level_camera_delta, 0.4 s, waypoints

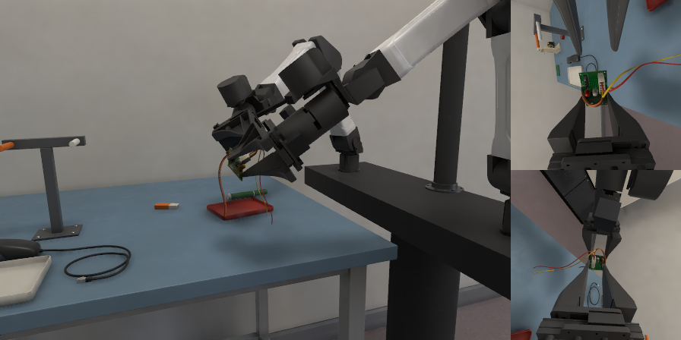R -3 74 713, -6 34 -94, -53 -81 -25, 25. L -30 110 628, -81 59 0, 57 78 25, 39. Camera 276, 0 19 98, 100 3 0

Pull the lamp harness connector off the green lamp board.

R486524476502504498500 L500500500500500500491
